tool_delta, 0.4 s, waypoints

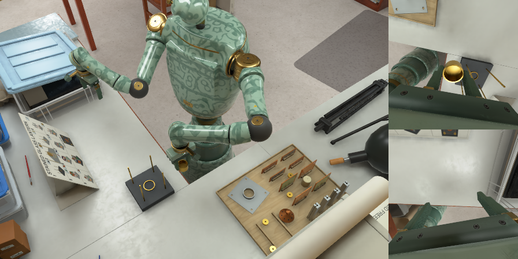R -530 1101 1162, 0 100 0, -77 0 64, 110. L -77 1138 751, 1 100 0, -83 1 -55, 45. Base. Camera 2142, -2 77 64, 100 2 0

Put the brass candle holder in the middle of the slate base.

R500500500500500500500 L401631499499500500490 B500500500
